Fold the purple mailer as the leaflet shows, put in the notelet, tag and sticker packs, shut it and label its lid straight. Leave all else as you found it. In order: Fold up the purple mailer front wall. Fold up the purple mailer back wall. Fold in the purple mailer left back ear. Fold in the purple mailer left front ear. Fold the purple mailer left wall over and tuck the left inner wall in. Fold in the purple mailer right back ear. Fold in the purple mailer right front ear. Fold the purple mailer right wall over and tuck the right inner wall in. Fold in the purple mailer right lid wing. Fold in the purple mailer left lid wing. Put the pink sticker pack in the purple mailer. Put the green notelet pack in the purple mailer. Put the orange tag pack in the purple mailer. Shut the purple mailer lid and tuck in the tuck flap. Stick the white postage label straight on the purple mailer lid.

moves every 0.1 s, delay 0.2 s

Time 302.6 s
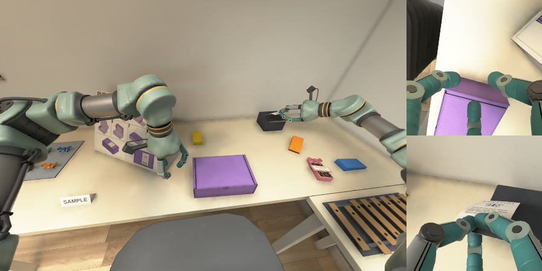C541 R597587395443548567575563519000t500495646i508503646m493505646e631563285 L474591317500600500422500562038t500527647i523486647m476486647e405542307 E493540

R432490476493492500500
R431491476493492500500
R431491476493492500500
R430491475493492500500
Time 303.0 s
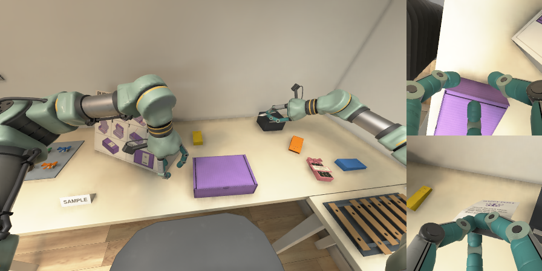C541 R576585388438553558574564520000t500495646i508503646m493505646e630561286 L474591317500600500422500562038t500527647i523486647m476486647e406542307 E493540

R431491476492491500500
R433491476493492500500
R436491478493492500500
R446492481494493499500
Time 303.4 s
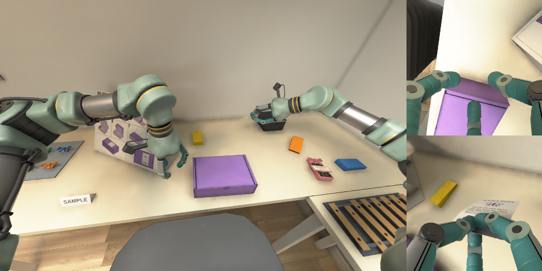C541 R555583381433557548572566522000t500495646i508503646m493505646e627559291 L474591317500600500422500562038t500527647i523486647m476486647e406542307 E493540

R459493485
R474495490497497500500
hold
hold
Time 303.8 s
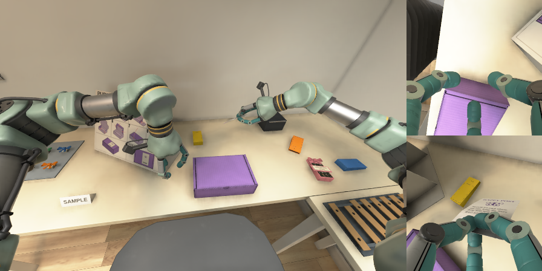C541 R540581376431560541571567522000t500495646i508503646m493505646e623558296 L474591317500600500422500562038t500527647i523486647m476486647e406542306 E493540

hold
hold
B500500499
B497502492
B492507480
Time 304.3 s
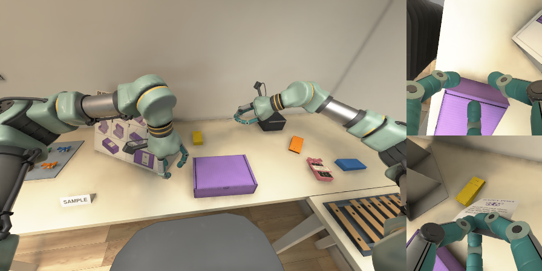C541 R539581376430560540570567522000t500495646i508503646m493505646e622558297 L474591317500600500422500562038t500527647i523486647m476486647e406542307 E493540

B487512465
B483516452
B479519441
B476522432
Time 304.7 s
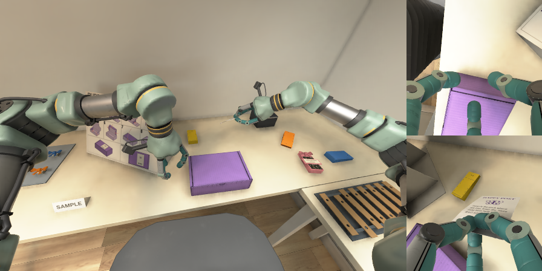C541 R539581375430560540570568522000t500495646i508503646m493505646e622558296 L474591316500600500422500562038t500527647i523486647m476486647e405542306 E493540

B474524427
B473525425
B474525427
B476523431
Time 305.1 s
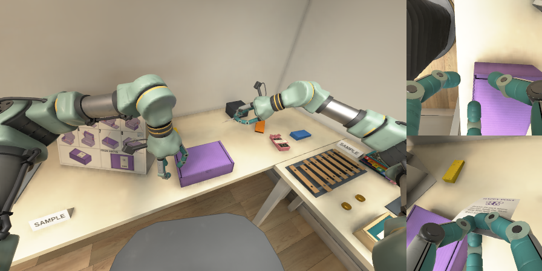C541 R539581375430560540570568522000t500495646i508503646m493505646e622558297 L474591317500600500422500562038t500527647i523486647m476486647e405542306 E493540

B479520439
B482516449
B486512462
B491508476
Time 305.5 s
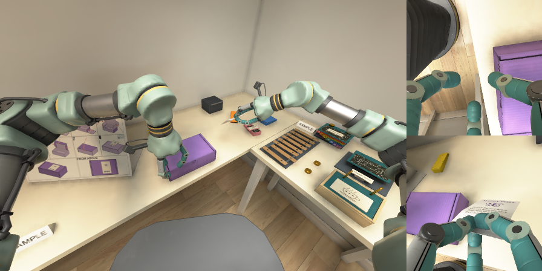C541 R539581376430560540570567522000t500495646i508503646m493505646e622558298 L474591317500600500422500562038t500527647i523486647m476486647e406542307 E493540

hold
hold
hold
hold
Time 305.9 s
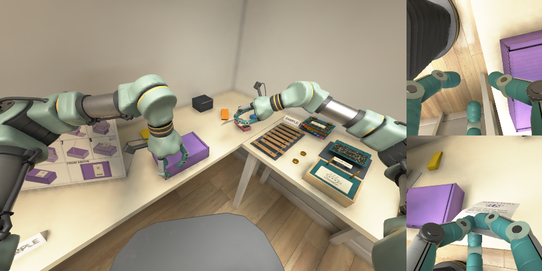C541 R539581376430560540570567522000t500495646i508503646m493505646e622558298 L474591317500600500422500562038t500527647i523486647m476486647e406542307 E493540

hold
hold
hold
hold
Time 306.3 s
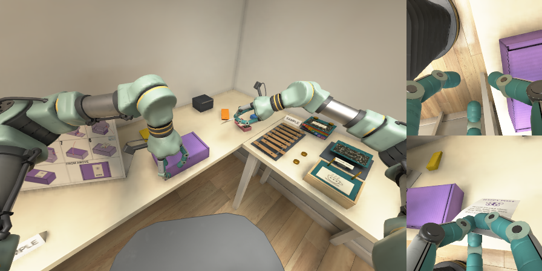C541 R539581376430560540570567522000t500495646i508503646m493505646e622558297 L474591317500600500422500562038t500527647i523486647m476486647e406542307 E493540

hold
hold
hold
R497498498 L498499500
R490498495 L494499508502499496500
